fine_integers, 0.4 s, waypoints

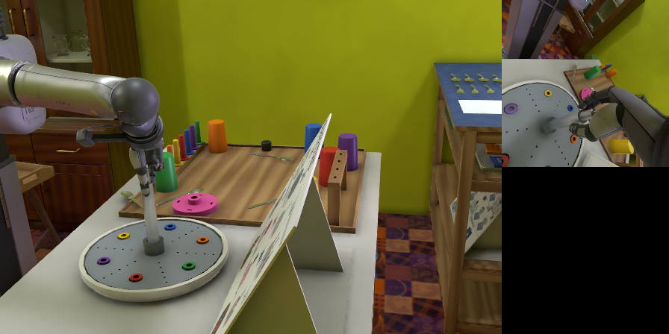R 539 -300 956, 0 0 -100, -31 95 0, 28, tips 13 19 104, 19 60 106, 5 59 105, -8 34 55. Base. Camera 944 -1129 1336, -23 90 -37, 97 23 -4
53851,-29962,95593,-4920,31019,1,2777,1259,1923,10445,1948,5997,10556,516,5923,10479,-846,3401,5519,0,0,0

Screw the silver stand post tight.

53898,-30157,95593,-4130,31142,9,1426,1259,2421,10445,1950,5055,10563,515,5102,10561,-844,3408,5491,30,9,1
